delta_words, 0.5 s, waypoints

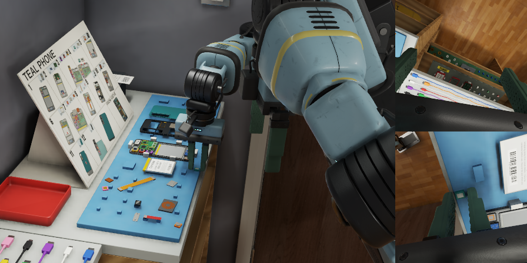R 49 717 1242, 0 100 0, -98 0 18, 18. L 129 409 784, 0 100 0, 10 0 -99, 110. Base. Camera 744, 3 45 89, 100 -7 0

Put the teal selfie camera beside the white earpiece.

R up 2 close 9 B500500500
